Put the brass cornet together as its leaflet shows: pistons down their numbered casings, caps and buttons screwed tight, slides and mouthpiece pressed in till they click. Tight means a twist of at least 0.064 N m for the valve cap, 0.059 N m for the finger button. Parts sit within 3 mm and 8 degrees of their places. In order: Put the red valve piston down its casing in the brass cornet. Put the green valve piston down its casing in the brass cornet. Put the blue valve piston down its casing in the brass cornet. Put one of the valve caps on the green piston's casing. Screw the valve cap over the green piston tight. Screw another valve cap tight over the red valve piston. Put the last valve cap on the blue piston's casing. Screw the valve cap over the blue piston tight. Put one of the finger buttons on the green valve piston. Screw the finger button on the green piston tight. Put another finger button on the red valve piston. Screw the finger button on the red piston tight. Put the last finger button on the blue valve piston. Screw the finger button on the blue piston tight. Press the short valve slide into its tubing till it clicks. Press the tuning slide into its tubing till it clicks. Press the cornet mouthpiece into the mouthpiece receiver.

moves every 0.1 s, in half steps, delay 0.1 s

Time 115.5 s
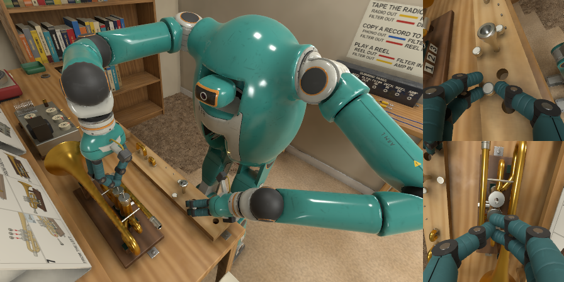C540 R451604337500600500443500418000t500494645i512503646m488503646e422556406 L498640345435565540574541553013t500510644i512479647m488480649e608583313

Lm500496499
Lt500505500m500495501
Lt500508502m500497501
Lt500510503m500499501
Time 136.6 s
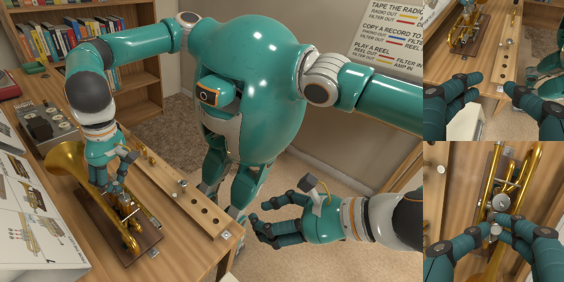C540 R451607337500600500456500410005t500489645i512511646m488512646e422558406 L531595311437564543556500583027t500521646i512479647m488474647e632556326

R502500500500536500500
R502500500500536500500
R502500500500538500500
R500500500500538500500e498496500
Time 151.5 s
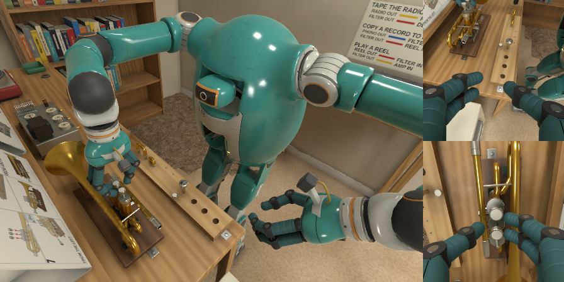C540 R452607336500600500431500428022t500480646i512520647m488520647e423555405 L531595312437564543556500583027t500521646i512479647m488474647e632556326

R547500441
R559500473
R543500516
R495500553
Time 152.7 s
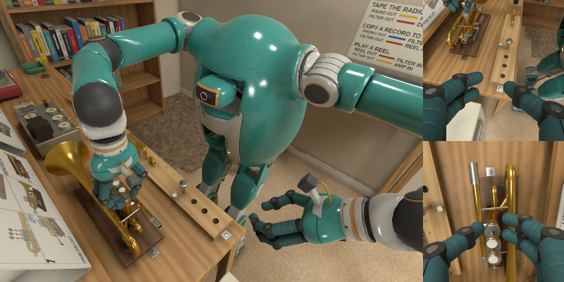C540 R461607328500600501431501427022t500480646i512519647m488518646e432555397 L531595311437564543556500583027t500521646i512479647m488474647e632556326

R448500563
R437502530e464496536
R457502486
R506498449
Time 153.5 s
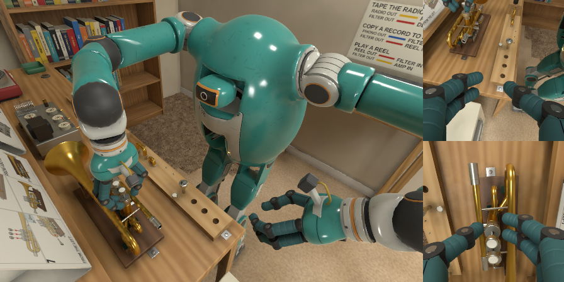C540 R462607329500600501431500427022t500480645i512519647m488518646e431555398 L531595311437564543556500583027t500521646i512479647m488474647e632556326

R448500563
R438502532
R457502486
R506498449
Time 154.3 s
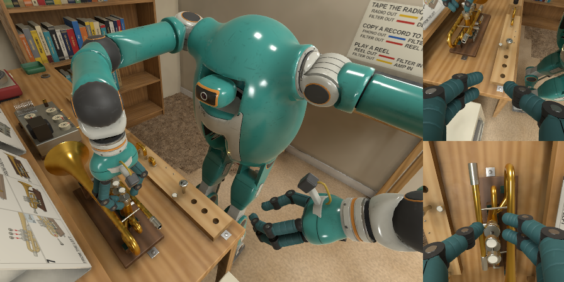C540 R461607328500600501431500427022t500479645i512519647m488518646e432554397 L531595311437564543556500583027t500521646i512479647m488474647e632556326

R450500562
R438502532
R453502487
R506500451
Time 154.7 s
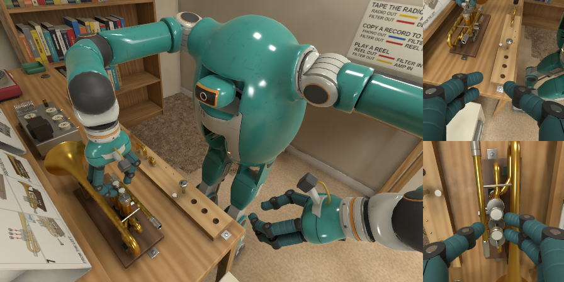C540 R452607336500600500431500427022t500480645i512520647m488520647e423555405 L531595312437564543556500583027t500521646i512479647m488474647e632556326

R547498441
R559500473t500501500
R543500514500498500500t500504499
R492502551500486500500t500501500e460500537
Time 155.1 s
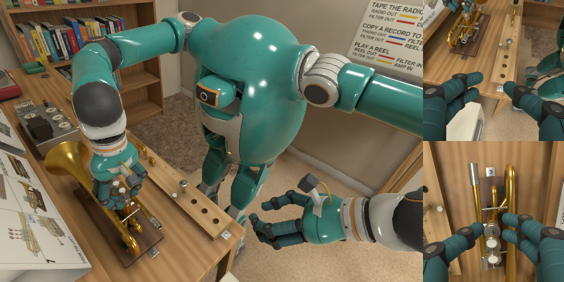C540 R461607328500600501431501427022t500480645i512519647m488518646e432555397 L531595311437564543556500583027t500521646i512479647m488474647e632556326

R452500562500476500500
R462502528502470500500
R494502485502468500500
R510500475502466500500i500493499
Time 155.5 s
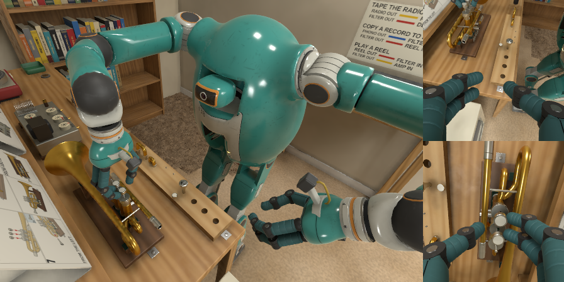C540 R455607335500600500446500416024t500480645i512523647m488519647e424555404 L531595311437564543556500583027t500521646i512479647m488474647e632556326

R505500488500468500500i500496499
R500500498500468500500i500499500
R496500501500470500500
R500500500500480500500
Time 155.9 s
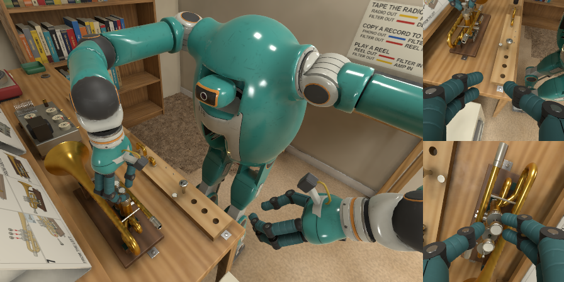C540 R456607333500600500468501405021t500480645i512518646m488518646e427555401 L531595311437564543556500583027t500521646i512479647m488474647e632556326

hold
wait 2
Rt500504500i500496500m500496500
Rt500505500i500495500m500495500
Rt500505500i500495500
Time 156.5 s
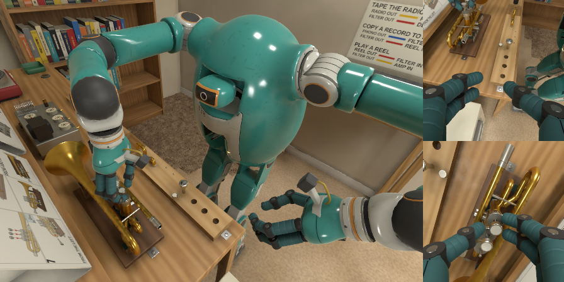C540 R457607333500600500473500404020t500481645i512518647m488518646e427555401 L531595311437564543556500583027t500521646i512479647m488474647e632556326

Rt500505500i500495500m500495500
Rt500505500i500495500m500495500
Rt500501500i500495500m500495500
Rt500501500i500499500m500499500
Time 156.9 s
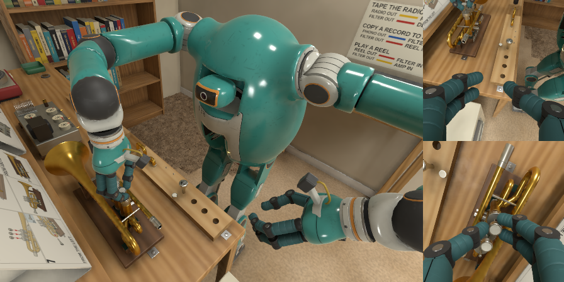C540 R457607333500600500473500404009t500486646i512512647m488513647e427555401 L531595311437564543556500583027t500521646i512479647m488474647e632556326

Rt500507497i500496498m500495498
R500500500t500513494i500492496m500491496
Rt500517492i500488494m500488494
R500500500500502500500t500515493
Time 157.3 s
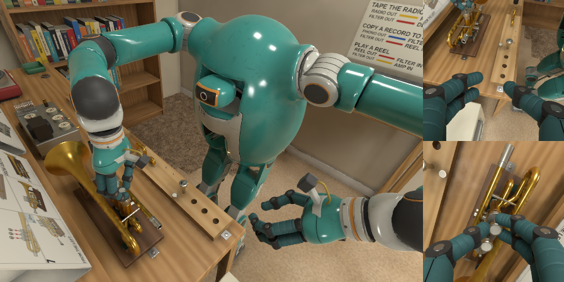C540 R457607333500600500473500404006t500488645i512510646m488512647e427555401 L531595311437564543556500583027t500521646i512479647m488474647e632556326

R500500500500516500500i500490496m500488495
R500500500500528500500
R500500500500534500500
R500500500500536500500
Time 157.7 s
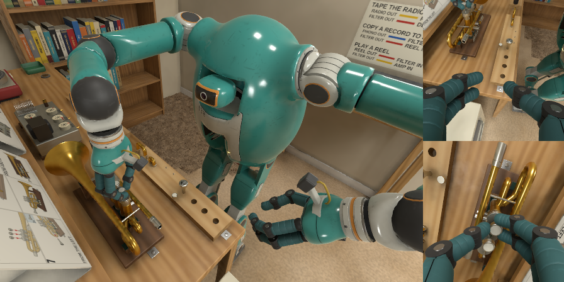C540 R457607333500600500460501408005t500488645i512509646m488512646e427555401 L531595311437564543556500583027t500521646i512479647m488474647e632556326

R502500500500536500500
R502500500500536500500
R500500500500536500500e500494500
R500500500500536500500
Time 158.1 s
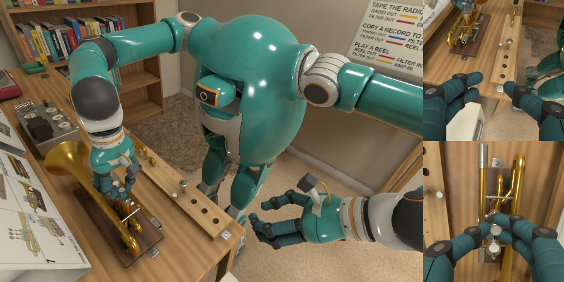C540 R457607333501600501435501424005t500488645i512509646m488512646e427555401 L531595311437564543556500583027t500521646i512479647m488474647e632556326

R500500500500536500500
R502500500500534500500
R500500500500520502500i500493497m500486494
hold
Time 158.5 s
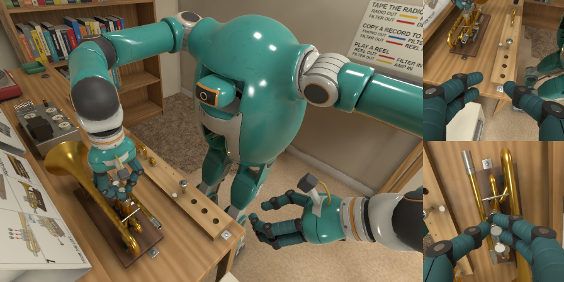C540 R457607332501600501420501440004t500489645i512507645m488513647e427555401 L531595311437564543556500583027t500521646i512479647m488474647e632556326

R500500500500502500500
hold
hold
R500500500500508500500t500515493i500493497m500484493
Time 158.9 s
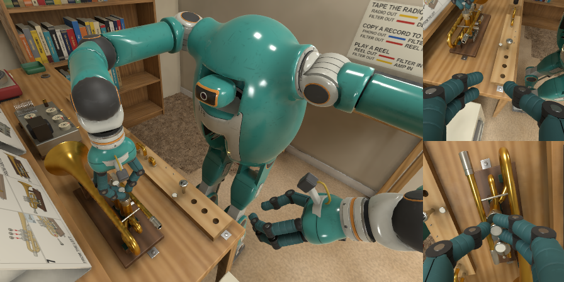C540 R457607332500600501419501441004t500489645i512507645m488513647e427555401 L531595311437564543556500583027t500521646i512479647m488474647e632556326

R500500500500516500500t500516492m500483493
R500498500500512500500
Rt500516492
hold
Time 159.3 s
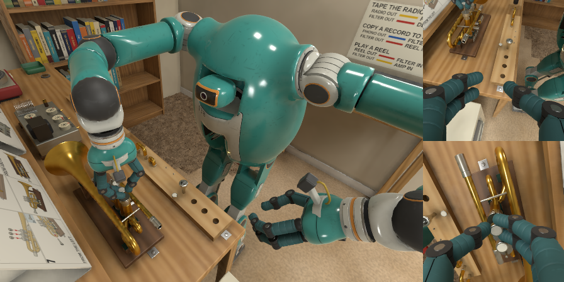C540 R457607332500600501415501447004t500489645i512507645m488513647e427555401 L531595311437564543556500583027t500521646i512479647m488474647e632556326

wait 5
R500496500t500508497i500496499m500491497
R500492500t500501500i500499500m500499500
R500480500t500498500i500501500m500501500
R500466502t500498499i500503499m500502499
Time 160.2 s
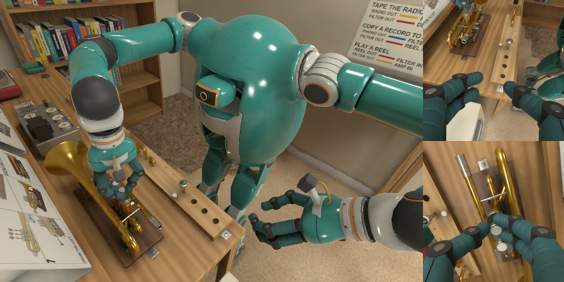C540 R457607332500600501415501447006t500488645i512508646m488514647e427555401 L531595311437564543556500583027t500521646i512479647m488474647e632556326

R503466505500492500500t500497499i500504499m500503499
R511476510500484500500t500494500i500509500m500506500
R513488511500474500500t500494501i500509501m500505500
R513496511500466500500t500495501m500503500
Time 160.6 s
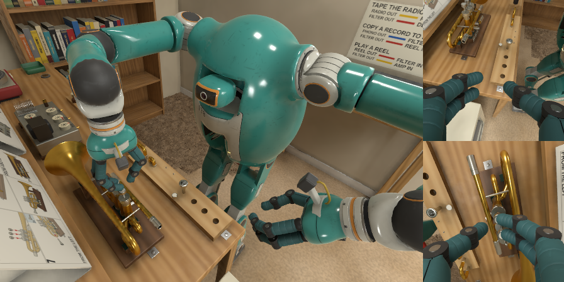C540 R458600334500600500420500440015t500483645i512513645m488518647e427552401 L531595311437564543556500583027t500521646i512479647m488474647e632556326

R514502513500462500500i500504501
R516504515500462500500
R516504515502464500500
R516504515502464500500i500501500
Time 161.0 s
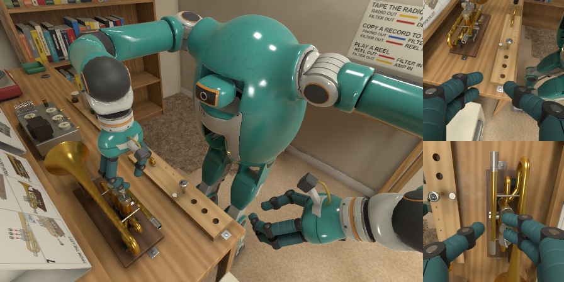C540 R461601336500600500439500420022t500480645i512519646m488520647e426552402 L531595311437564543556500583027t500521646i512479647m488474647e632556326

R518504514500462500500e497496503
R518504514500462498500
R516504515502462500500
R514506513502464500500
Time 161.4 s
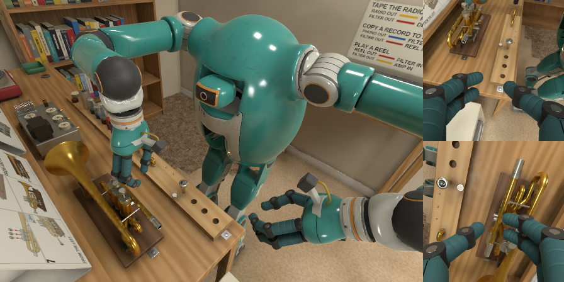C540 R465601340500600500467500405022t500480645i512519646m488520647e425552403 L531595311437564543556500583027t500521646i512479647m488474647e632556326

R516506513500464500500
R516508515500462500500
R514510513500462500500
R514512513500462500500
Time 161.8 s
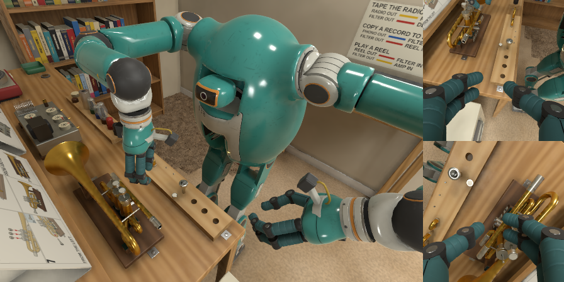C540 R468603343500600500492500400023t500480645i512519646m488520647e425553403 L531595311437564543556500583027t500521646i512479647m488474647e632556326

R514512513500464500500
R518518514502466500500
R529542526502476500500
R538566538
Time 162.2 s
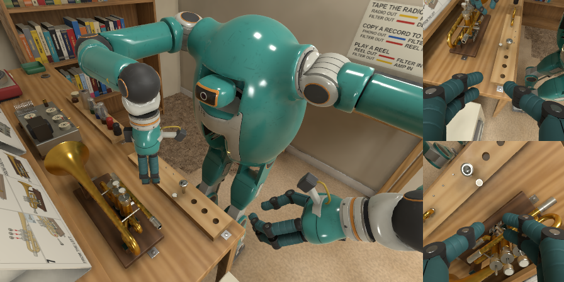C540 R472607346500600500517500402023t500480645i512519646m488520647e425555403 L531595311437564543556500583027t500521646i512479647m488474647e632556326

R539578540500498500500
R534578535
R526566529e501534506
R519550520
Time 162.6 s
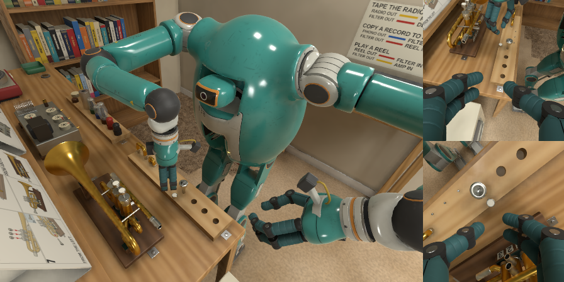C540 R480623354500600501520501402023t500480646i512519646m488520647e425565405 L531595311437564543556500583027t500521646i512479647m488474647e632556326

R511526510
hold
R500500500
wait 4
R500502500
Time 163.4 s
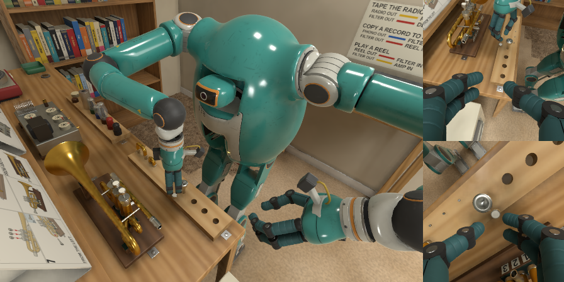C540 R482628356500600500520500402023t500480646i512519646m488520647e425568405 L531595311437564543556500583027t500521646i512479647m488474647e632556326

hold
hold
hold
R498518500498500500500
R498536500
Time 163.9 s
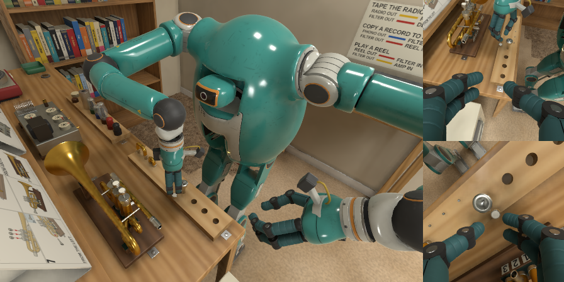C540 R482628356500600500520500402023t500480646i512519646m488520647e425569405 L531595311437564543556500583027t500521646i512479647m488474647e632556326

R499544502498500500500
R500542500
R500534500
R500524500
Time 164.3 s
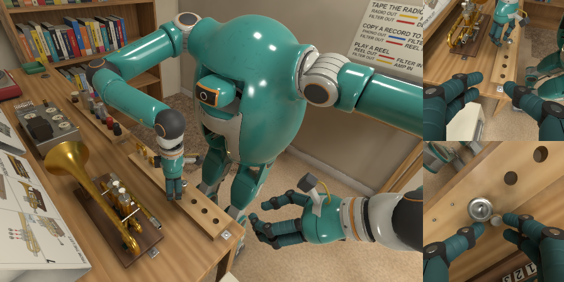C540 R481636356500600499519499402023t500480646i512519646m488520647e425573406 L531595311437564543556500583027t500521646i512479647m488474647e632556326

R500512500
hold
hold
Rt500504500i500496500m500496500
Rt500505500m500495500
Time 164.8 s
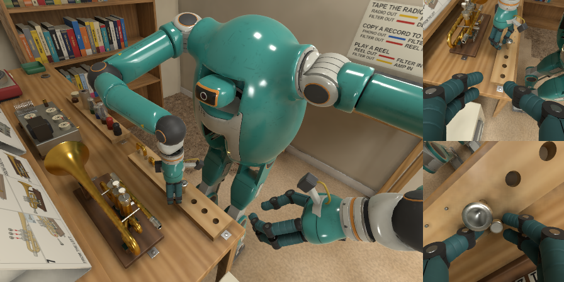C540 R481640356500600499519499402022t500480646i512519646m488520647e426575406 L531595311437564543556500583027t500521646i512479647m488474647e632556326

Rt500505500i500496500m500495500
Rt500505500i500495500m500495500
Rt500505500m500495500
Rt500505500i500495500m500495500
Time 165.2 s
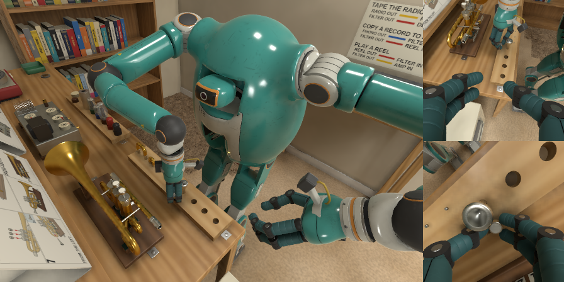C540 R481640356500600499519499402011t500486646i512515646m488514647e426575406 L531595311437564543556500583027t500521646i512479647m488474647e632556326

Rt500501500i500499500m500495500
Rt500503499i500498499m500498499
Rt500506497i500496498m500496498
Rt500510495i500493497m500494497
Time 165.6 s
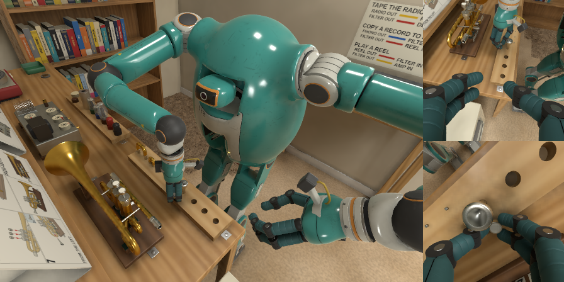C540 R481640356500600499519499402008t500487646i512513647m488512647e426575406 L531595311437564543556500583027t500521646i512479647m488474647e632556326

R500496500t500509496i500494498
R500476500i500493498
R500450500
R498424499
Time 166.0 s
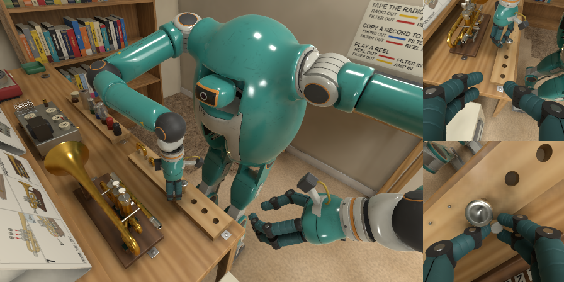C540 R481636356500600499519499402006t500489645i512513647m488511646e426574406 L531595311437564543556500583027t500521646i512479647m488474647e632556326

R491410498t500508497m500494498
R484420496500510498500i500492497
R480440495500522498500t500509497
R476458494500532500500e489470505
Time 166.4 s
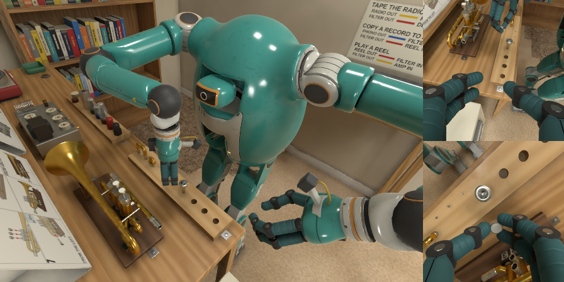C540 R479619356500600499514499401006t500489645i512513647m488511646e423565406 L531595311437564543556500583027t500521646i512479647m488474647e632556326

R478464493500538500500
R476470494502538500500
R471470493500538500500
R469472491500538500500
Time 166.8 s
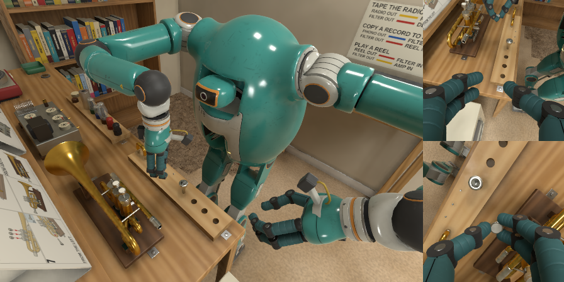C540 R474612354500600499487499401006t500489645i512513647m488511647e421560407 L531595311437564543556500583027t500521646i512479647m488474647e632556326

R467474492500538500500
R469478491500538500500
R468480489500538500500
R466482486500536500500
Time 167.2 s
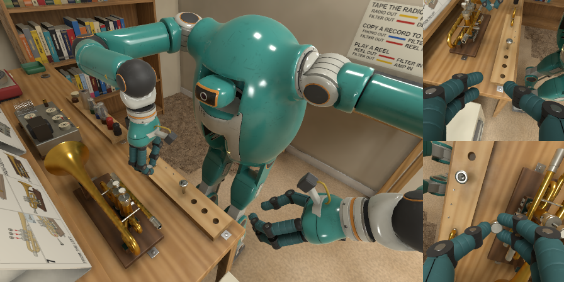C540 R467606352500600499460499409006t500489645i512513647m488511647e419557409 L531595311437564543556500583027t500521646i512479647m488474647e632556326

R458484482500530500500
R440486474500518500500
R425488465
R430496466
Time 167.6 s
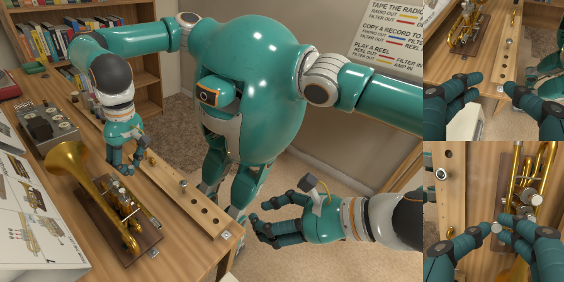C540 R456603347500600500444500417006t500489645i512513647m488511647e418555411 L531595311437564543556500583027t500521646i512479647m488474647e632556326

R448502472
R473504484
R492502494
hold
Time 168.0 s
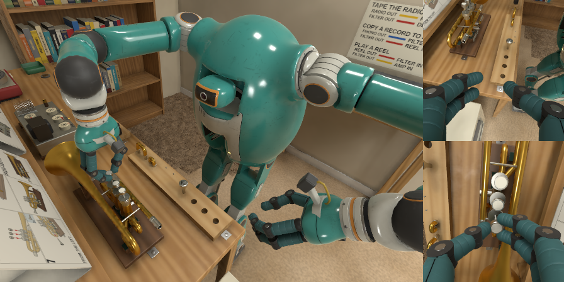C540 R447603342500600500444500417006t500489645i512513647m488511647e418555411 L531595311437564543556500583027t500521646i512479647m488474647e632556326

hold
R499502502
R499506502
R499510502
R500512502
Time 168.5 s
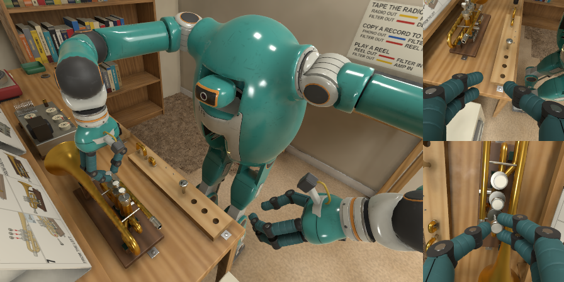C540 R446604342500600499444500417006t500489645i512513647m488511647e418555411 L531595311437564543556500583027t500521646i512479647m488474647e632556326

R500510500
R500508500
R500506500
R500506500500504500500
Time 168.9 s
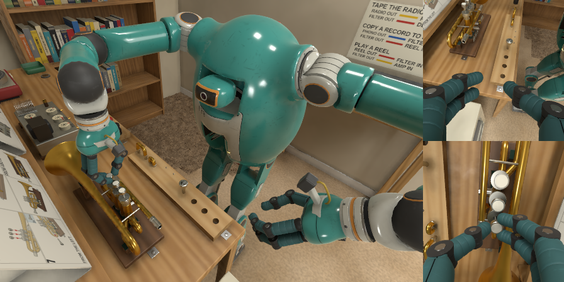C540 R446606342500600499444500417006t500489645i512513647m488511647e418556412 L531595311437564543556500583027t500521646i512479647m488474647e632556326

R500504500500514500500
R502502500500526500500
R502500500500532500500
R500500500500530500500e500494500
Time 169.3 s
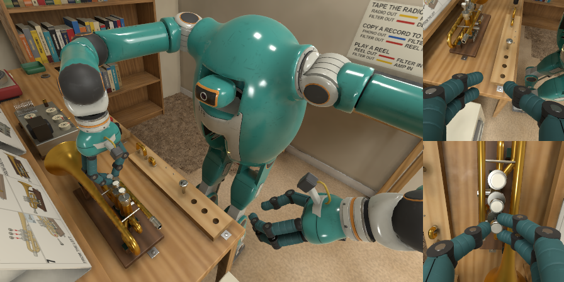C540 R446607342500600499436500423006t500489645i512513647m488511647e418557411 L531595311437564543556500583027t500521646i512479647m488474647e632556326

R500500500500518500500
hold
R500502500500502500500
hold
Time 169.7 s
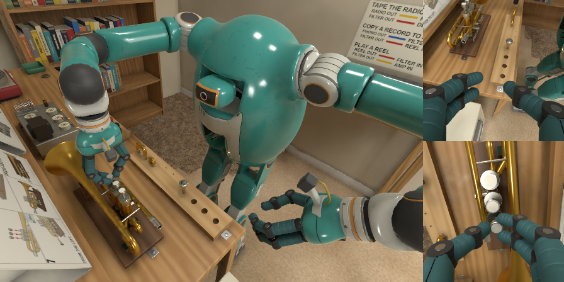C540 R446607342500600500425500433006t500489645i512513647m488511647e418556411 L531595311437564543556500583027t500521646i512479647m488474647e632556326

hold
Rt500506497i500494497m500495498
Rt500502499i500498499m500498499
Rt500499500i500501500m500501500
Rt500498500i500502500m500502500
Rt500497500i500503500m500504500
Rt500496500i500505500m500505500
Rt500494500i500506500m500507500
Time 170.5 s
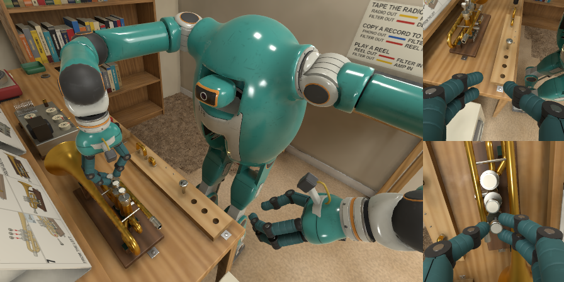C540 R446607342500600500425500434010t500486645i512515646m488513646e418556411 L531595311437564543556500583027t500521646i512479647m488474647e632556326

Rm500505500
Ri500501500m500502500
hold
R496500501500498500500
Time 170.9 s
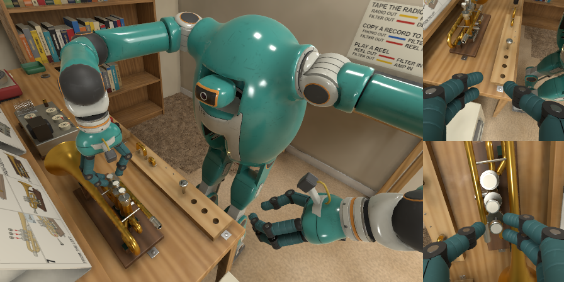C540 R446607342500600500425500434021t500481646i512520646m488519647e418556411 L531595311437564543556500583027t500521646i512479647m488474647e632556326

R476500502502490500500
R463502499502484500500
R496502476
R542502454500496500500
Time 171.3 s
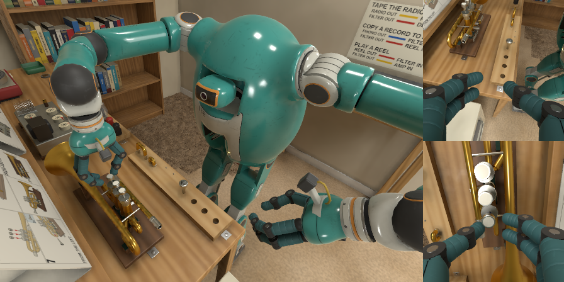C540 R442607342500600500429500429021t500480646i512519646m488519646e417556412 L531595311437564543556500583027t500521646i512479647m488474647e632556326

R562500474
R545500514t500504499
R494500551
R450500562
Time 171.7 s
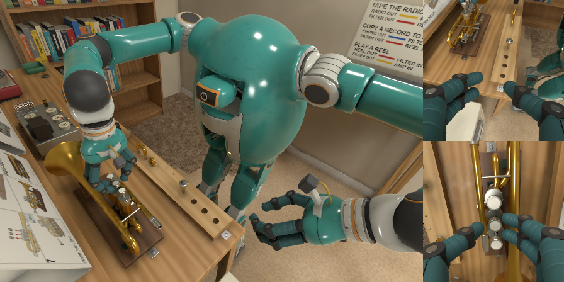C540 R451607339500600501431500428022t500480646i512520647m488519646e421557407 L531595311436564543556500583027t500521646i512479647m488474647e632556326

R438502534i500494499
R459500484i500494499
R507498447
R549500440i500499500e544490444
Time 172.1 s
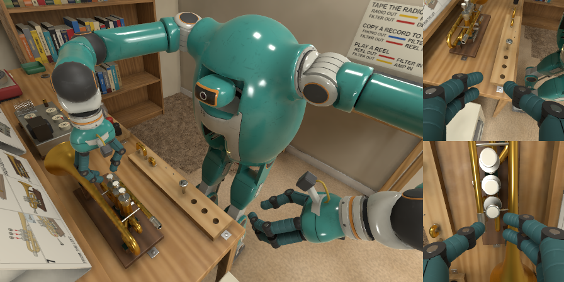C540 R441607344500600500431500428022t500480645i512519647m488519647e416557414 L531595312437564543556500583027t500521646i512479647m488474647e632556326

R559500473
R541500516
R493502553
R450500562
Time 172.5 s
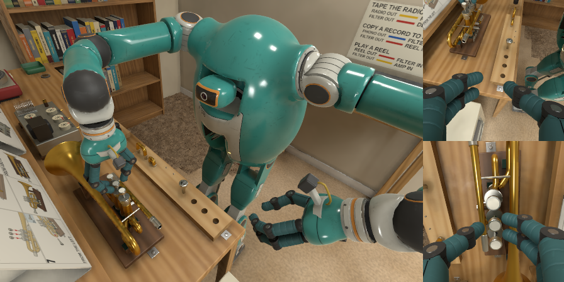C540 R451607339500600501431500428022t500480646i512519647m488519647e421556407 L531595311437564543556500583027t500521646i512479647m488474647e632556326

R440502534i500494498
R459500486
R508500449i500497499
R547500441
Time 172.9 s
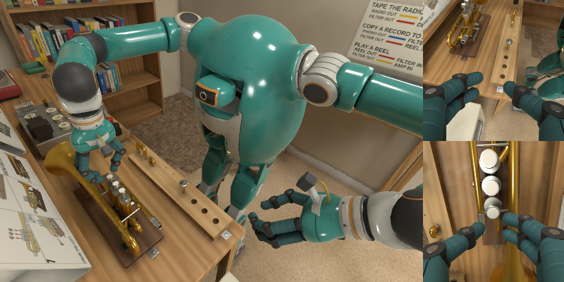C540 R441607344500600500431500428021t500480645i512519646m488519647e416557414 L531595312437564543556500583027t500521646i512479647m488474647e632556326

R557498473t500501500
R541500516
R493500553e467498541
R450500562i500499500
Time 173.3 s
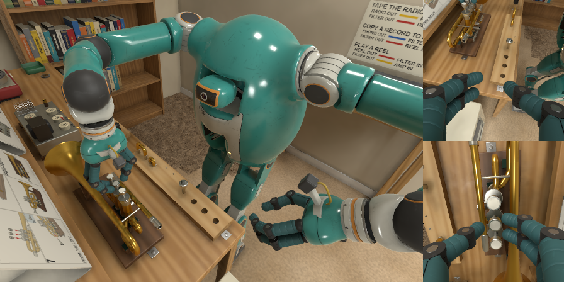C540 R451607339500600501431500428022t500480646i512519647m488519647e421557407 L531595311437564543556500583027t500521646i512479647m488474647e632556326

R440504534
R459502486i500495499
R505498447
R547500441i500499500
